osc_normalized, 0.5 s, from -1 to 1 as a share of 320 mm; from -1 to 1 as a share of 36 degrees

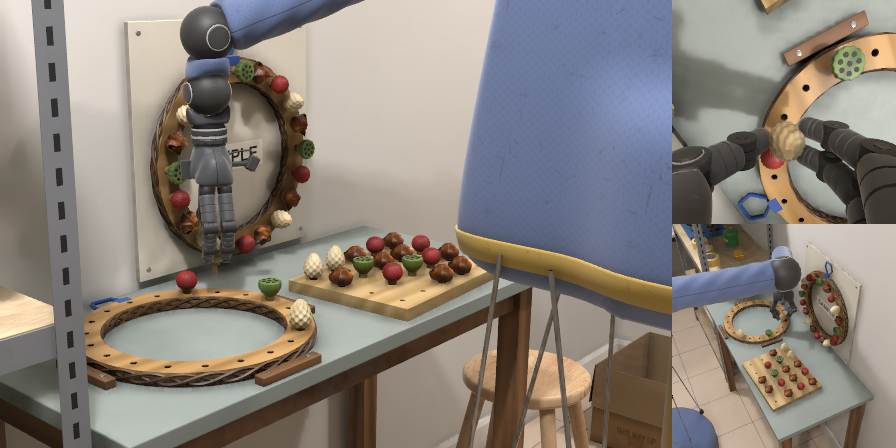R 779 -13 101, -4 1 -100, -87 50 4, 24, tips 0 -24 176, 15 23 178, -15 23 178. Base. Camera -429 1027 546, 65 -72 -25, -74 -67 0

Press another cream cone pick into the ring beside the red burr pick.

[-0.008, -0.004, -0.047, 0.000, 0.000, 0.000, 0.87, 0.000, 0.000, 0.000, 0.000, 0.000, 0.000, 0.000, 0.000, 0.000, 0.000, 0.000, 0.000]
